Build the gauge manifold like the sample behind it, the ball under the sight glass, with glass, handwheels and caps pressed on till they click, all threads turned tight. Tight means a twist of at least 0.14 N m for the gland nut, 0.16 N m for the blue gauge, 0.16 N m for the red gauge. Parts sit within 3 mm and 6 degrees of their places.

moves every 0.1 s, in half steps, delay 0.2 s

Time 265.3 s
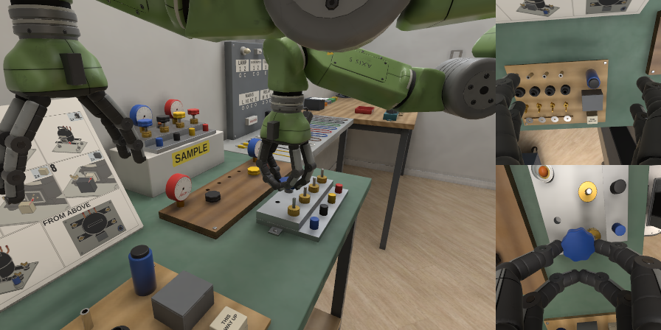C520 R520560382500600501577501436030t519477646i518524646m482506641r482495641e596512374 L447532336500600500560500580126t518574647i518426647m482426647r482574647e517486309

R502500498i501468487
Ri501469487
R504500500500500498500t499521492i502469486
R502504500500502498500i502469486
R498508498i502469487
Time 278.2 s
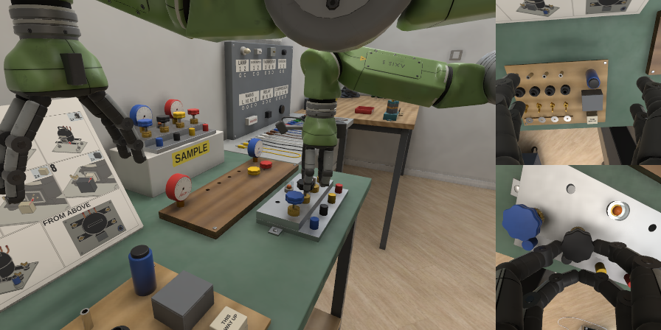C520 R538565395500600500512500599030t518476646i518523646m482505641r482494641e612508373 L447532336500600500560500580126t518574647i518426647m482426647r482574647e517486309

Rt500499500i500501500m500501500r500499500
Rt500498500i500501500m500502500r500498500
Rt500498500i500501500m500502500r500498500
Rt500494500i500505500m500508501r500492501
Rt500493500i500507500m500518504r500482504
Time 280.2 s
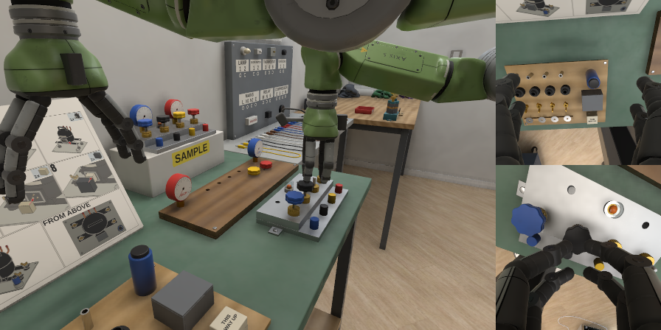C520 R538560396500600500512500599011t518486646i518513646m482512646r482488646e612506374 L447532336500600500560500580126t518574647i518426647m482426647r482574647e517486309

Rt500500502i500502503m500501503r500499503
Rt500503501i500498501m500497501r500503501
Ri500496500m500495500r500504500
Rt500505500i500495500r500504500
Rt500506498i500491497m500490496r500509496
Rt500516491i500477487m500476486r500524486
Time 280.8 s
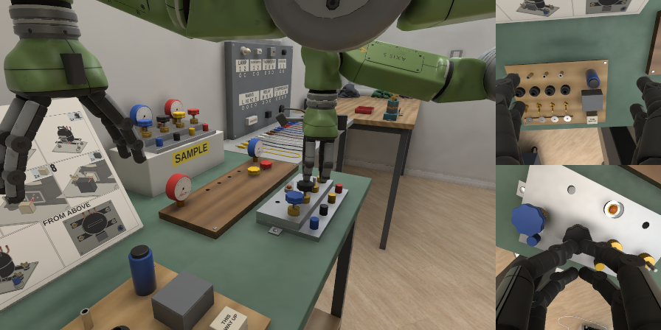C520 R538560396500600500512500599000t518492647i518508646m482507647r482493647e612506374 L447532336500600500560500580126t518574647i518426647m482426647r482574647e517486309

Rt500511494i500484492m500483491r500517491
R502504500t500503499i500495498m500494498r500506498
R502510500t500502499i500496498m500495498r500505498
R502516498i500497498r500505498
R500516500m500495497
R502518500t500507496i500490495m500488494r500512494
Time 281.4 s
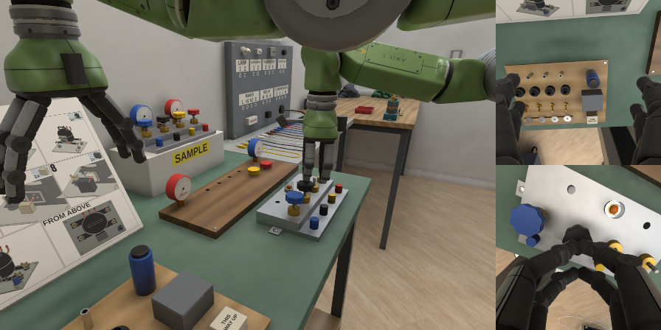C520 R538562395500600500512500599000t518494647i518506646m482506647r482494647e612507373 L447532336500600500560500580126t518574647i518426647m482426647r482574647e517486309

R504524500t500516491i500475486m500474484r500526484
R504528500t501525484i500464475m500463473r500537473
R506534500m500463473
R506534502t501524486i500464476m500463473r500537474
Ri500464477
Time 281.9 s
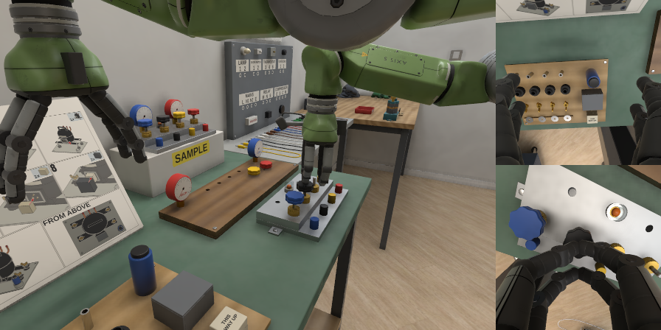C520 R538563395498600500512500599000t518496644i518506644m482505646r482495646e612507374 L447531336500600500560500580126t518574647i518426647m482426647r482574647e517486309

hold
hold
R506520502
R506506502i500465478m500464474r500536475
R506494502t501512493i500477487m500476485r500524485
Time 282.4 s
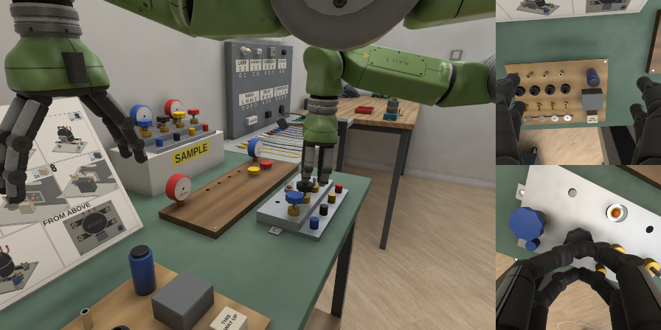C520 R538563395497600500512500599000t518496644i518506644m482504646r482495646e612508373 L447531335500600500560500580126t518574647i518426647m482426647r482574647e517486309

R504484500t500491500i500504498m500504497r500497497
R504482498t500475502i500523502m500524501r500477501
Rt500476502i500526502m500525501r500475501
Rr500479502
Rt500494500
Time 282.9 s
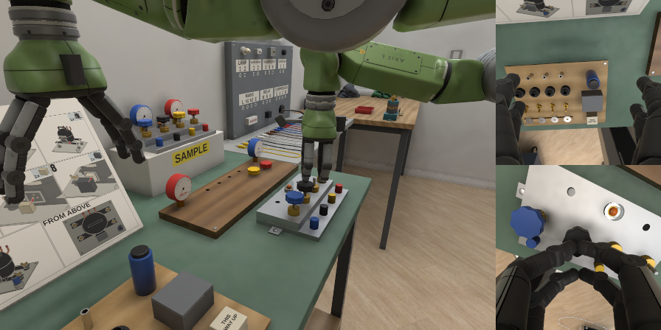C520 R538561396500600500512500599008t518486645i518510644m482510645r482490644e612507374 L446532336500600500560500580126t518574647i518426647m482426647r482574647e517486309

Rm500504500
hold
hold
hold
R495492510500518500500
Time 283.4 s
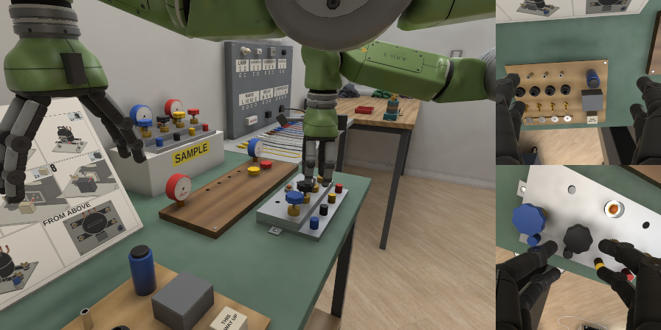C520 R538560395500600500512500599045t518469646i518531646m482531646r482469646e612506374 L447532336500600500560500580126t518574647i518426647m482426647r482574647e517486309

R487486523500542500500
R474490538500570500500
R467502548500588500500
R463510554500598500500
R462512556500602500500
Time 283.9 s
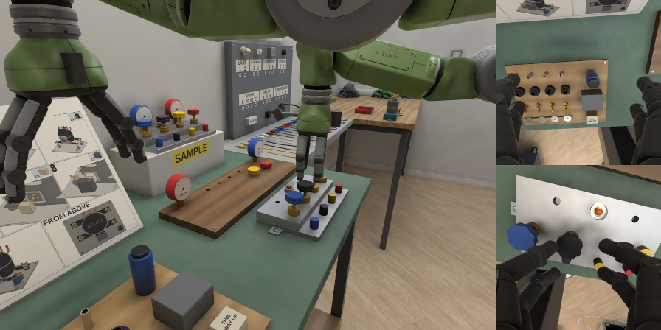C520 R535559400500600500538500592045t518469646i518531646m482531646r482469646e608507375 L447531336500600500560500580126t518574647i518426647m482426647r482574647e517486309

R462512556500602502500
R463512554502602502500
R465512554502602500500
R465512554502602500500
R462510556502602502500
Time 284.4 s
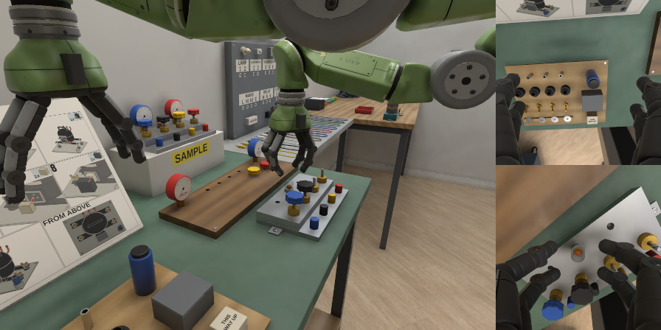C520 R525562414500600499596500529045t518469646i518531646m482531646r482469646e595509382 L446532336500600500560500580126t518574647i518426647m482426647r482574647e517486309

R463510554502602502500
R462512556500604500500
R463512554500604500500
R462510556502602502500
R465512554502602502500
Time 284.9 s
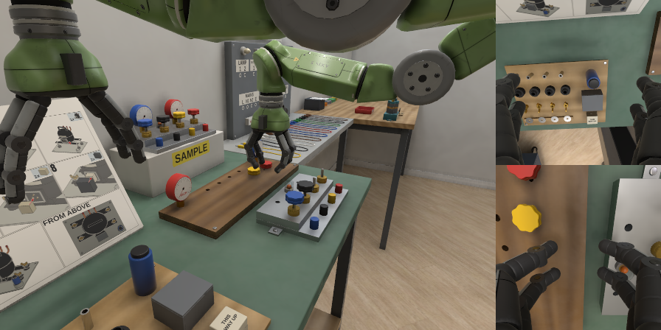C520 R515566428501600500582499442045t518469646i518531646m482531646r482469646e582508391 L447532336500600500560500580126t518574647i518426647m482426647r482574647e517486309

R465512554502602502500
R467512550500596502500
R471512540500580502500
R480514531502558500500
R491510515502532500500
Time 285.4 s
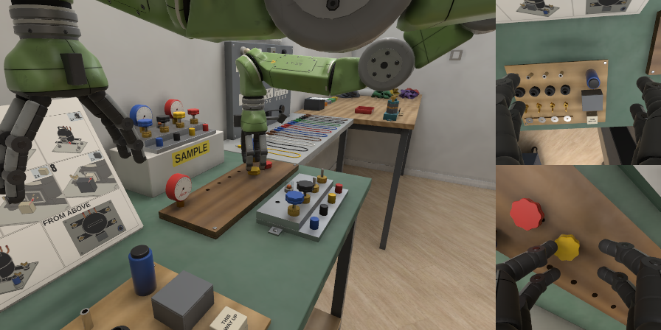C520 R505569442500600500506500400045t518469646i518531646m482531646r482469646e570502401 L447532336500600500560500580126t518574647i518426647m482426647r482574647e517486309

hold
hold
hold
hold
R502504502500510500500
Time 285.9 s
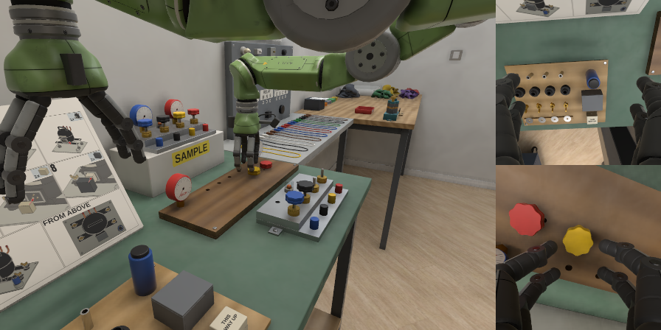C520 R502571446500600500479500402045t518469646i518531646m482531646r482469646e566499404 L447532336500600500560500580126t518574647i518426647m482426647r482574647e517486308

R504512502500518500500
R504518502500516500500
R504520500500510502500t500502500i500498500m500498500r500502500
R502512500t500508500i500492500m500492500r500508500
Rt500512500i500489500m500488500r500511500
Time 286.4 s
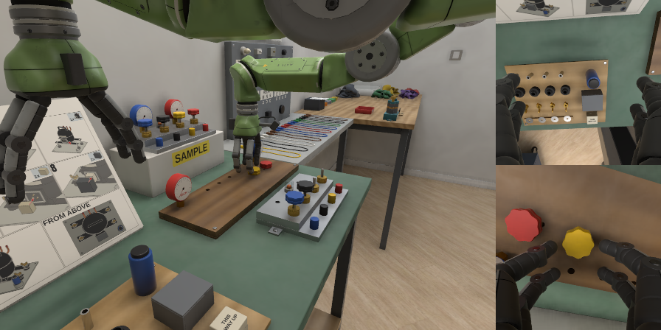C520 R502574446501600500471500404045t518469646i518531646m482531646r482469646e566499404 L446532336500600500560500580126t518574647i518426647m482426647r482574647e517486309

Rt500511500i500489500m500488500r500511500
Rt500503499i500495499m500496499r500504499
Rt500509496i500482494m500488495r500512495
Rt500517492i500472488m500480490r500521490
Rt500520491i500472487m500480490r500520490
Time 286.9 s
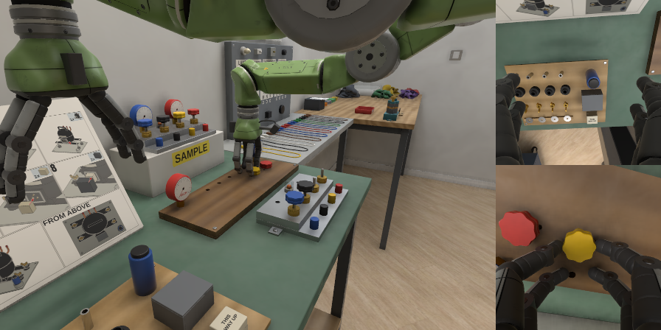C520 R502575446500600500469500405033t518477647i518526647m482519646r482481646e566499404 L447532336500600500560500580126t518574647i518426647m482426647r482574647e517486308

Rt500523491i500469487m500485493r500516493
Rm500489496r500511496
hold
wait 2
R513482491500504500500
R525466478500512500500
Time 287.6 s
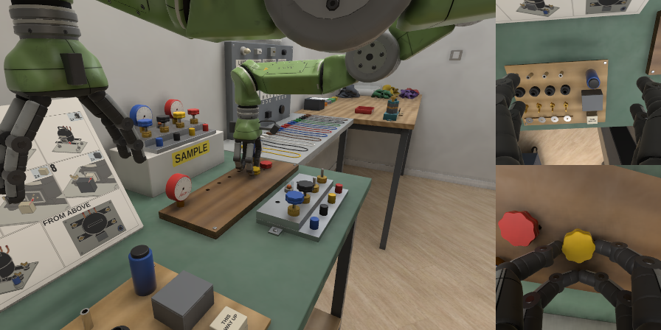C520 R502576446500600500469500405030t518477646i518524646m482506641r482494641e566499404 L447532336500600500560500580126t518574647i518426647m482426647r482574647e517486308

R549460459500522500500
R566464442500530498500
R578468431498536498500
R581468429498538500500
R581470429498540500500
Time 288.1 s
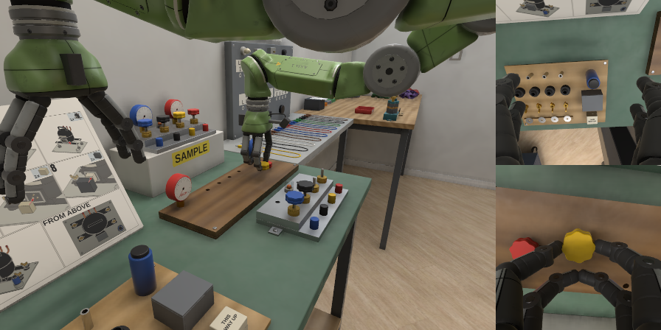C520 R510569439500600501457500410030t518477646i518524646m482506641r482494641e576507397 L446532336500600500560500580126t518574647i518426647m482426647r482574647e517486308

R581472429498540498500
R578476431498538498500
R576480435498536498500
R561494446498530498500
R545506461498522498500
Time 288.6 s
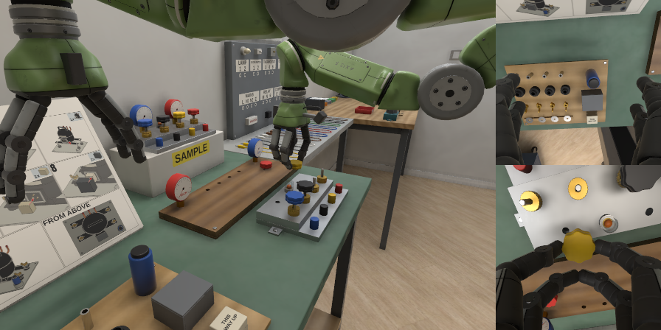C520 R530561422499600501429500429030t518477646i518524646m482506641r482494641e596515383 L447532336500600500560500580126t518574647i518426647m482426647r482574647e517486309

R523510479
hold
R502500500
hold
hold
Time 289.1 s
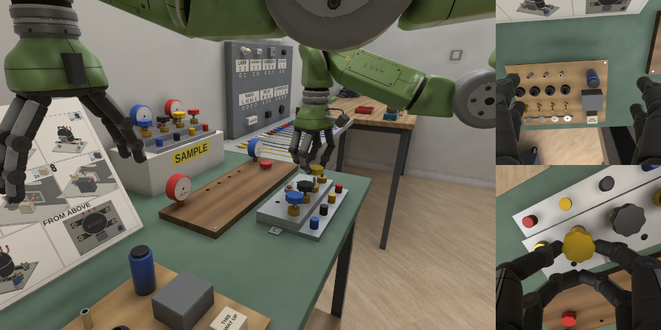C520 R539561413500600500419500442030t518477646i518524646m482506641r482494641e605517378 L447532336500600500560500580126t518574647i518426647m482426647r482574647e517486309

R504504500500504500500
R504510500500508500500
R502512500
R502512500
R502510500
